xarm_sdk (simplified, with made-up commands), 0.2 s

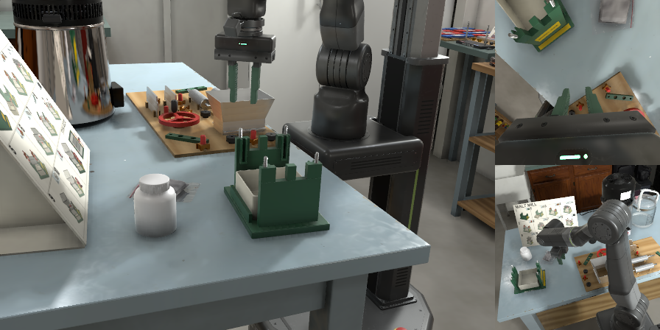R 425 231 978, 1 0 -100, 84 -54 1, 30. Base. Camera 823 1241 1256, -35 -86 -36, -93 37 3
arm.set_servo_cartesian([425.4, 231.2, 977.9, 179.6, -0.1, 57.1])
arm.set_gripper_position(233)
base.move(0.0, 0.0, 0.0)

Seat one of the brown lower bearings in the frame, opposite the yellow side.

arm.set_servo_cartesian([433.4, 177.0, 975.4, 179.6, -0.1, 49.1])
base.move(0.1, 0.0, 0.0)
